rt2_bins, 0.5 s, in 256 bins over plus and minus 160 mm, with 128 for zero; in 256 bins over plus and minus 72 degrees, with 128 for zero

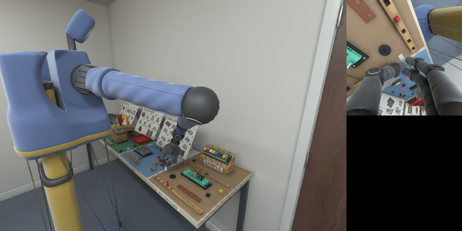R 437 -331 111, -6 40 -91, -78 55 29, 0, tips 0 -8 175, 15 12 178, -15 4 175. Base. Camera -179 -1102 720, 64 72 -26, 75 -67 -1

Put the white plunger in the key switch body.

0 197 71 128 114 120 129 255 128 128 128 128 128 128 128 128 128 128 128 128
